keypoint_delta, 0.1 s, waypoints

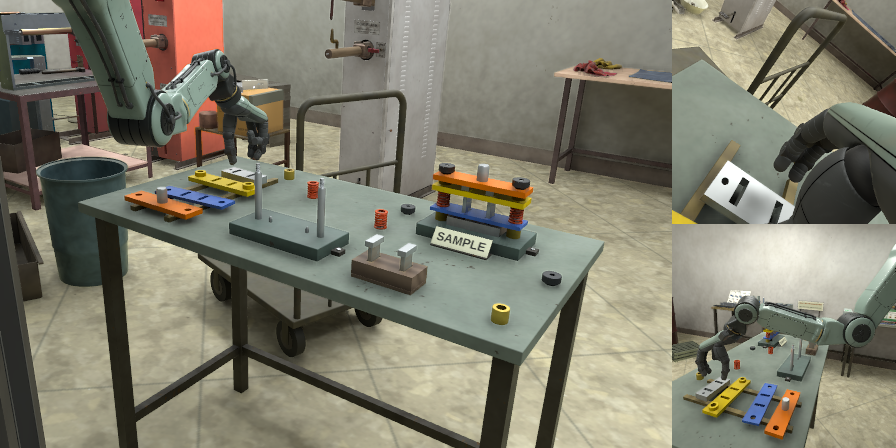R -219 425 1570, 0 100 0, 59 0 81, 56, tips 20 19 149, 31 93 150, 8 94 150, -13 48 80. Base. Camera 507, 1 36 93, 100 -4 0

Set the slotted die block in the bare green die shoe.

R501522508502500503496501495i500500500m500499500r499499500 B500500500
